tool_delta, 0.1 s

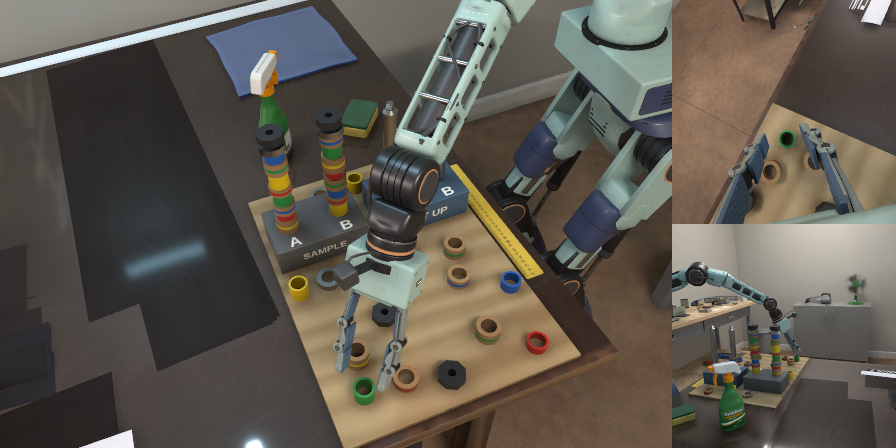R -17 745 413, -23 88 -41, -87 1 50, 53. Camera 834, -6 74 68, 100 8 0

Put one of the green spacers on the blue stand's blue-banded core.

R494501513
